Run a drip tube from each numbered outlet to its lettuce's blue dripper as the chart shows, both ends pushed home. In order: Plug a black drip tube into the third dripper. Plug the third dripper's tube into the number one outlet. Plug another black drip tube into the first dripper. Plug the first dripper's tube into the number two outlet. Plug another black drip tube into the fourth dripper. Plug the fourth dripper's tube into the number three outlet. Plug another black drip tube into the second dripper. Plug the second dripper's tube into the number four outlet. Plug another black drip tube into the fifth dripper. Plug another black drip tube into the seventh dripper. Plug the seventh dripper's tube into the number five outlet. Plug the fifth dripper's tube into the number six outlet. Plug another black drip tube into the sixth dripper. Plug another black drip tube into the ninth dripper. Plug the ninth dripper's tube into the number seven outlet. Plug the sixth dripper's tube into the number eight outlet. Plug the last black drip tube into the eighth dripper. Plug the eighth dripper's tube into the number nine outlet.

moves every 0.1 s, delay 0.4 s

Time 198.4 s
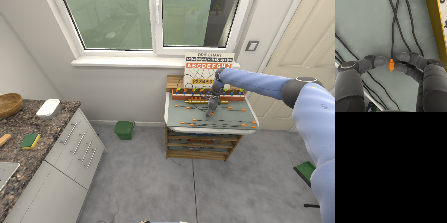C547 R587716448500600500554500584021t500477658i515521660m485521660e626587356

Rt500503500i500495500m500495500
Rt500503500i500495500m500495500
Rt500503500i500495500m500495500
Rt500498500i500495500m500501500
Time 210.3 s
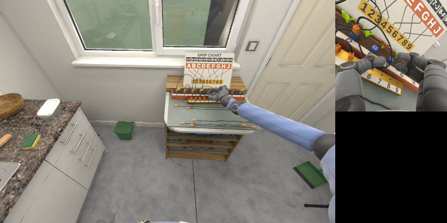C547 R603692488505542590582447520021t500478657i515521659m485521659e653621318

Ri500502501m500502501
Rt500497501
hold
Rt500503500i500499500m500499500
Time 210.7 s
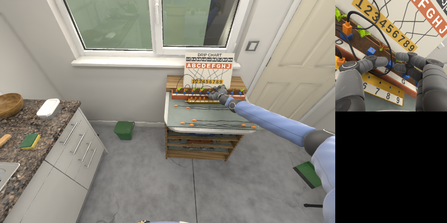C547 R603695494505542590582447520015t500481657i515518659m485518659e649621322

R499498500t500506500i500495500m500495500
R499498500
R499498500t500504500i500495500m500495500
Rt500503500i500495500m500495500
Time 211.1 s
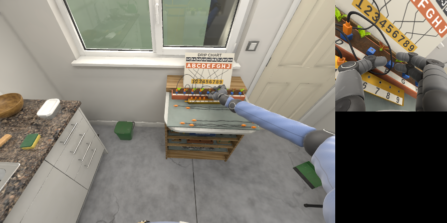C547 R603695494505542590582447520019t500478659i515520660m485520660e649622322

Rt500503500i500495500m500495500
Rt500503500i500495500m500495500
Rt500504500i500495500m500495500
Rt500504500i500495500m500495500
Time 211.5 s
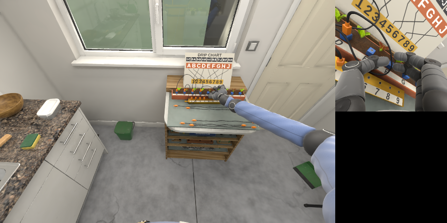C547 R603695494505542590582447520007t500485659i515515660m485514660e649622322

R498495499499499498500t500504500i500495500m500495500
R498490500499498495500t500505500i500495500m500495500
R495481503500496490500t500505499m500495499
R492473505499493484500t500502498i500498499m500498499
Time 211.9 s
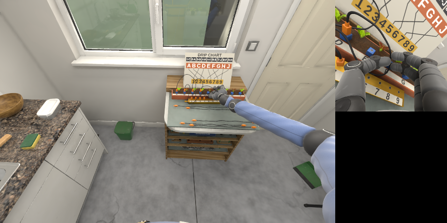C547 R603695494505542590582447520000t500489659i515509660m485509660e649622322

R488466508499491479500t500504496i500496497m500495497e501474516
R484461510499489476500t500506495i500494496m500494496e500469520
R478462512498488475500t500507496e495471523
R475465513497489474500e490474524
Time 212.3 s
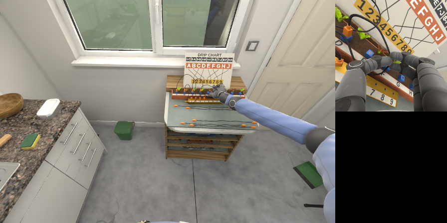C547 R602690495505543590575439524000t500491660i515506661m485506662e650619324

R470469515498489474500e485475526
R467473516498488475500e481476528
R465479517498488475500e476478530
R463483518498489474500e471480530
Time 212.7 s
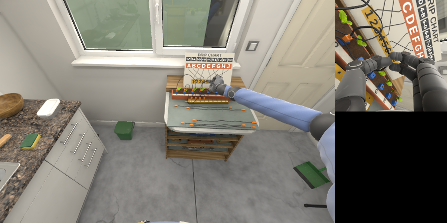C547 R595675500506542590544418536000t500491659i515505660m485505661e650607331

R465489517498490476500e469483529
R468492515499491479500e470485526
R476495511499493485500
R484496507499495490500
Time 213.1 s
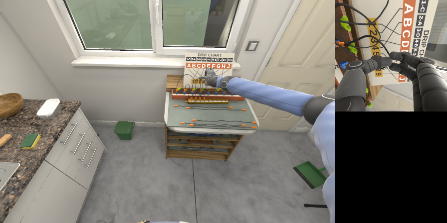C547 R581665508506542590503409542000t500491659i515505660m485505661e643596342

R492498503499498495500
R497497500500499498500
hold
R499498499
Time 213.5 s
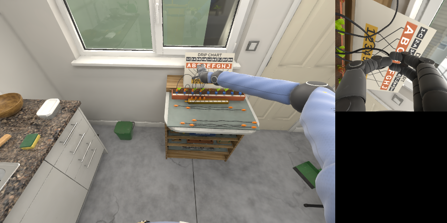C547 R570663514507542591473413542000t500491659i515505660m485505661e633588352

hold
hold
hold
Rt500502497i500500498m500499498
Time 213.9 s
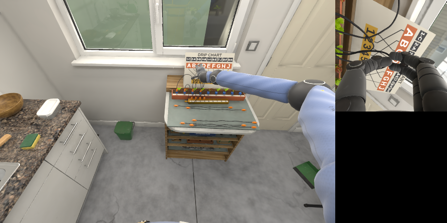C547 R568663515507542591469415542000t500491659i515505660m485505661e631588353

Rt500494499i500509500m500508499
Rt500487499i500515500m500514499
Rt500487501i500515501m500514501
hold
Rt500497500i500504500
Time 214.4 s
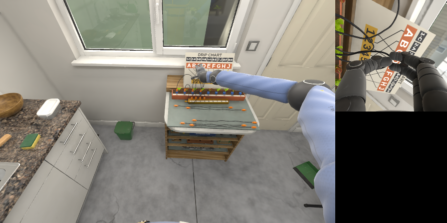C547 R568663515507542591469415542000t500491659i515505659m485506660e631588353

Rm500502500
hold
hold
hold
